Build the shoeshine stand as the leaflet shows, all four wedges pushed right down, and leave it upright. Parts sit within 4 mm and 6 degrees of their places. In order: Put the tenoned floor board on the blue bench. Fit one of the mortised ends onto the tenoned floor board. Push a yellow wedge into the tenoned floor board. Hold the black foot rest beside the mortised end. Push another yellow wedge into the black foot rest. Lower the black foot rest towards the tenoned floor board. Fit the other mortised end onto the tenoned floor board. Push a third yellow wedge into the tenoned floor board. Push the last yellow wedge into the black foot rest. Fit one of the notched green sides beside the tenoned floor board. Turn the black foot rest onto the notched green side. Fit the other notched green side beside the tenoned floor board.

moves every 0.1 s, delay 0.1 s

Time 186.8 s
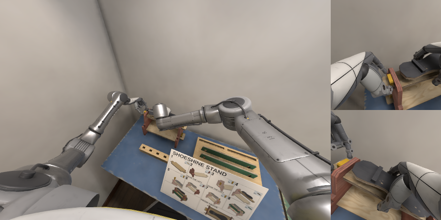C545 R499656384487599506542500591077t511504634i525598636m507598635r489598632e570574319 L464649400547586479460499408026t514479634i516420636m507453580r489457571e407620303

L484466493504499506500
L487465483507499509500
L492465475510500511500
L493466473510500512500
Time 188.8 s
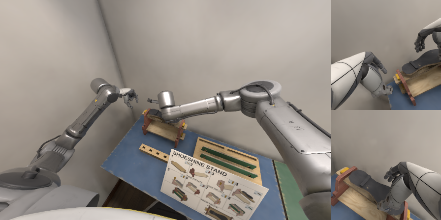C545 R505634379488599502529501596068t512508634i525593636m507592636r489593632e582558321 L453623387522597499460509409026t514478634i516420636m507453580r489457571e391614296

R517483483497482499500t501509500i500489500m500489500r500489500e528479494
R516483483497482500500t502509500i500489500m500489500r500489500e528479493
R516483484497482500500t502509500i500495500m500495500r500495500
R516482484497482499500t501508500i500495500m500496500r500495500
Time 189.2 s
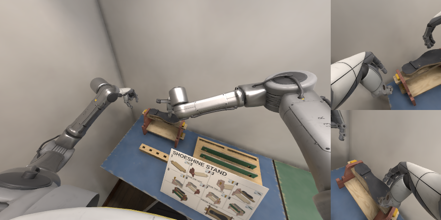C545 R512626372489599496503505600043t513519634i525579636m507578636r489579632e595549318 L453622387522597499460509409026t514479634i516420636m507453580r489457571e391614296

R516483483496481499500t500506499i499494499m500497499
R516483483496481499500t500499500i500497500m500498500r500498500
R517484483497482499500t500501500
R518486483497482499500
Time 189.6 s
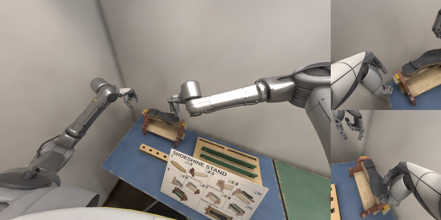C545 R518620365493599489475509596034t514524634i525575635m507575635r489576632e606540313 L453622388522597499460509409026t514479634i516420636m507453580r489457571e391613296

R519487484497482499500e516477488
R519489484497482499500e514475488
R520491484498482499500
R521494484498482498500
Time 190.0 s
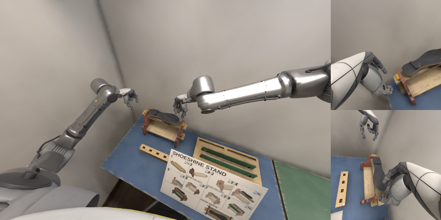C545 R526616358499599484450513586033t514526634i525575636m507575636r489576632e614532307 L453623388522597499460509409026t514478634i516420636m507453580r489457571e391614296

R522495485498482498500
R523498485498482498500
R525501485498482498500
R526504486499482497500
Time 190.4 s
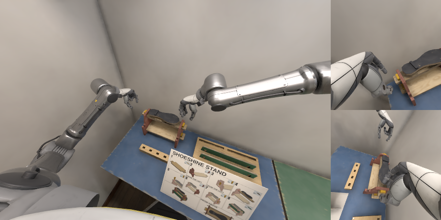C545 R536615352506598483429516569033t514526634i525575636m507575636r489576632e620524302 L452623388522597499460509409026t514478634i516420636m507453580r489457571e391614296

R527507486500482497500e507491491
R529510486500482497500e508497492
R530512486500482497500
R532516487500482497500
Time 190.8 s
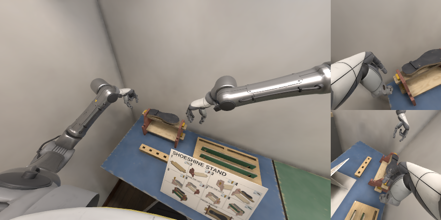C545 R548618347515598486414519547033t514526634i525575636m507575636r489576632e624521297 L452623388522597499460509409026t514479634i516420636m507453580r489457571e391614296

R534520488501482496500
R534523488501482496500
R534525488501482497500
R533525487501481498500
